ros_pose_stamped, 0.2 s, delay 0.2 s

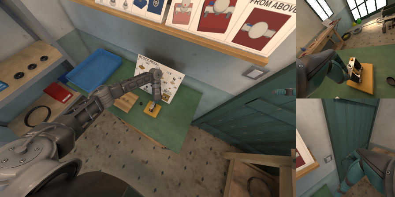R 539 -258 612, 49 29 -82, 50 -87 0, 96, tips 15 -12 123, 21 106 124, 4 106 125, -13 107 122. L 520 150 140, 1 -1 -100, 75 66 0, 1, tips 15 -36 124, 16 -58 125, 6 -45 63, -10 -43 55. Base. Head 31 64. Camera 213 32 846, 38 22 -90, 51 -86 0
right_pose: {position: {x: 0.5391, y: -0.2579, z: 0.6123}, orientation: {x: -0.922, y: -0.247, z: -0.289, w: 0.079}}
right_gripper: {position: 0.0960}
right_thumb: {thumb_x: 0.0149, thumb_y: -0.0120, thumb_z: 0.1231}
right_index: {index_x: 0.0211, index_y: 0.1057, index_z: 0.1242}
right_middle: {middle_x: 0.0039, middle_y: 0.1063, middle_z: 0.1253}
right_ring: {ring_x: -0.0125, ring_y: 0.1067, ring_z: 0.1216}
left_pose: {position: {x: 0.5201, y: 0.1503, z: 0.1402}, orientation: {x: 0.414, y: 0.910, z: -0.001, w: 0.004}}
left_gripper: {position: 0.0005}
left_thumb: {thumb_x: 0.0154, thumb_y: -0.0357, thumb_z: 0.1235}
left_index: {index_x: 0.0159, index_y: -0.0577, index_z: 0.1246}
left_middle: {middle_x: 0.0064, middle_y: -0.0447, middle_z: 0.0632}
left_ring: {ring_x: -0.0101, ring_y: -0.0427, ring_z: 0.0554}
base: {forward: 0.0000, left: 0.0000, turn_left: 0.000}
head: {pan: 0.533, tilt: 1.115}

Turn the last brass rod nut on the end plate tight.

right_pose: {position: {x: 0.5391, y: -0.2580, z: 0.6123}, orientation: {x: -0.922, y: -0.247, z: -0.289, w: 0.079}}
left_pose: {position: {x: 0.5200, y: 0.1503, z: 0.1402}, orientation: {x: 0.354, y: 0.935, z: 0.002, w: 0.001}}
left_gripper: {position: 0.0000}
left_thumb: {thumb_x: 0.0153, thumb_y: -0.0351, thumb_z: 0.1235}
left_index: {index_x: 0.0159, index_y: -0.0583, index_z: 0.1251}
left_middle: {middle_x: 0.0063, middle_y: -0.0442, middle_z: 0.0634}
left_ring: {ring_x: -0.0100, ring_y: -0.0423, ring_z: 0.0561}
